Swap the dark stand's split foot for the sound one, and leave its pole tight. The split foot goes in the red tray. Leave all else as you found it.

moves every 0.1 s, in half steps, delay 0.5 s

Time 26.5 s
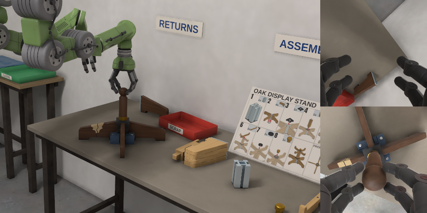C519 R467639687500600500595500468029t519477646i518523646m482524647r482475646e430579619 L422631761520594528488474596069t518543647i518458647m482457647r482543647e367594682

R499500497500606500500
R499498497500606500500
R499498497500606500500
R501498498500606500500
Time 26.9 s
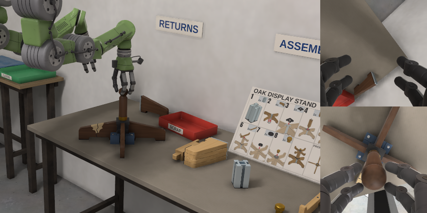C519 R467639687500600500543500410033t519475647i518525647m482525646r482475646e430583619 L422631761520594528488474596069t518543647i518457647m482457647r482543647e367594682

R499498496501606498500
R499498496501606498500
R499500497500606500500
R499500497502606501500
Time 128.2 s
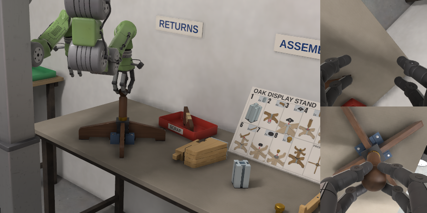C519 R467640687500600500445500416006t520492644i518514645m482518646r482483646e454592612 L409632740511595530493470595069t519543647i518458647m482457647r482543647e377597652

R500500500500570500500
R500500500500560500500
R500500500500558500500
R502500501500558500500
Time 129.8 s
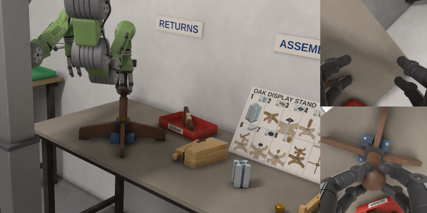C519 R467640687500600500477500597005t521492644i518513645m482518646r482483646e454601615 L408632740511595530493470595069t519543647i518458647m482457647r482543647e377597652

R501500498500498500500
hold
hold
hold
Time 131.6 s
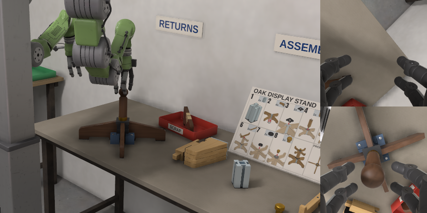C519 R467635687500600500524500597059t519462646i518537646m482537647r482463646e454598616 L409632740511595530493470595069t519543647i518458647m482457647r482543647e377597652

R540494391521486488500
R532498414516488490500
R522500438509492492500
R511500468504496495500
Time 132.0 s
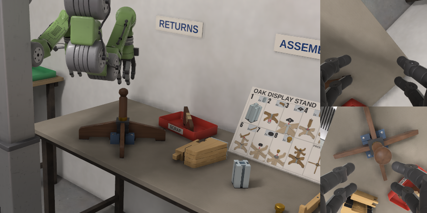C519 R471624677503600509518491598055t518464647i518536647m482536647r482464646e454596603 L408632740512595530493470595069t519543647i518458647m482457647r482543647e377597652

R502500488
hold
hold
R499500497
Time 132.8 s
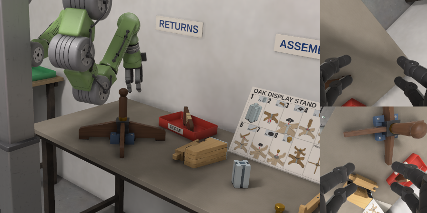C519 R481622650511596527504472596055t518464647i518536647m482536647r482464646e448606576 L409632740511595530493470595069t519543647i518458647m482457647r482543647e377597652

R499500497
hold
hold
hold
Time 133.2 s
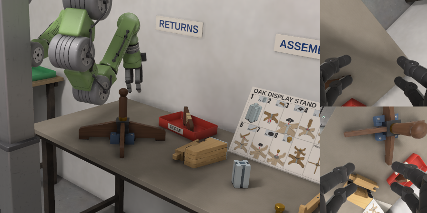C519 R481622650511596527504472596055t518464647i518536647m482536647r482464646e448606576 L409632740511595530493470595069t519543647i518458647m482457647r482543647e377597652

hold
hold
hold
hold
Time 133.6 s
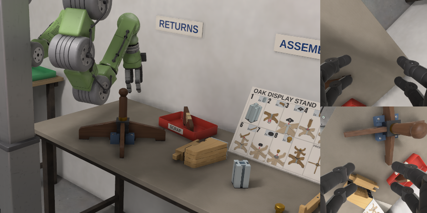C519 R481622650511596527504472596055t518464647i518536647m482536647r482464646e448607576 L409632740511595530493470595069t519543647i518458647m482457647r482543647e377597652

done
